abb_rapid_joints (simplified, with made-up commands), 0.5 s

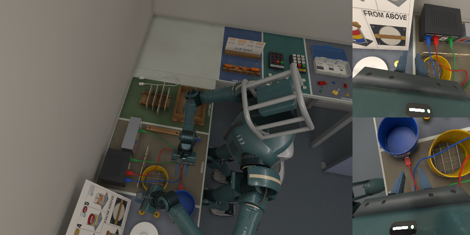R joints 61 6 -71 107 -116 79 2, 336 152 81, 0 53 -85, 100 0 0, 34. L joints 113 75 -117 121 -115 51 45, 501 303 131, 63 -13 -76, -20 -98 0, 22. Torso joints 305. Base. Camera 354 507 1221, 4 -50 -87, -99 -15 4
T_ROB_R: MoveAbsJ [60.9,5.8,-71.2,107.0,-116.0,79.3,1.6], v10, fine, tool0;
T_ROB_R: g_MoveTo 33.9;
T_ROB_L: MoveAbsJ [112.6,74.9,-117.3,121.0,-115.3,50.6,44.6], v10, fine, tool0;
T_ROB_L: g_MoveTo 21.9;
Set_torso [304.7];
Set_base [0.0,0.0,0.0];

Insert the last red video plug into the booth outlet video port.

T_ROB_R: MoveAbsJ [60.3,3.5,-73.2,105.8,-117.6,78.9,2.3], v40, fine, tool0;
Set_base [0.1,0.0,0.0];
